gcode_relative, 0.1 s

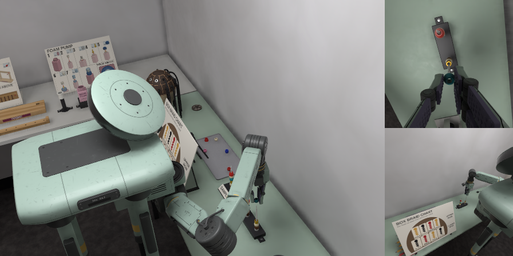R 525 -104 969, 0 0 -100, 96 -27 0, 16. Base. Camera -27 -1117 2096, 26 78 -57, 93 -37 -9

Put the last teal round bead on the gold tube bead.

G91 G1 X-0.6 Y-0.7 Z0.0 A0.0 B0.0 C0.0 S0.0
